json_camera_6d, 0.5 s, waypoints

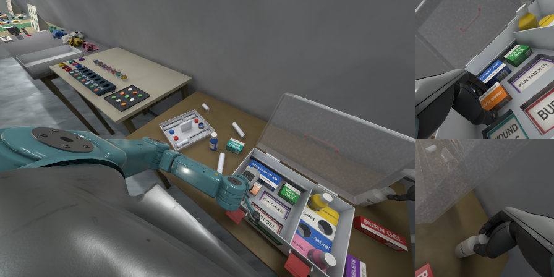R 610 175 468, 0 64 77, 15 -76 63, 22, tips 16 26 125, 21 63 126, 4 63 126. L 166 182 561, 13 53 84, -64 69 -33, 51, tips 15 -14 124, 21 -79 125, 4 -80 126. Base. Camera 592, 0 -64 -77
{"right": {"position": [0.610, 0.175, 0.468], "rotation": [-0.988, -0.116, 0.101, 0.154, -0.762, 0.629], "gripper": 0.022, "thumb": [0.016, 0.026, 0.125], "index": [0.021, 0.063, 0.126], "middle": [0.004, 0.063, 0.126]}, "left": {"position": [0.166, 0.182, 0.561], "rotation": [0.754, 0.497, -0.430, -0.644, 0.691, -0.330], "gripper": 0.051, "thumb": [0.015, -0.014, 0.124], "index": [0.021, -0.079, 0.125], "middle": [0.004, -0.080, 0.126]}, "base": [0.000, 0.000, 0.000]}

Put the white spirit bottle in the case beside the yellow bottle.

{"right": {"position": [0.610, 0.163, 0.452], "rotation": [-0.988, -0.116, 0.101, 0.154, -0.762, 0.630], "gripper": 0.005, "thumb": [0.017, 0.037, 0.121], "index": [0.021, 0.057, 0.124], "middle": [0.004, 0.059, 0.124]}, "left": {"position": [0.164, 0.171, 0.544], "rotation": [0.748, 0.502, -0.434, -0.650, 0.686, -0.326], "gripper": 0.051, "thumb": [0.015, -0.014, 0.124], "index": [0.021, -0.080, 0.125], "middle": [0.004, -0.080, 0.126]}, "base": [0.000, 0.000, 0.000]}
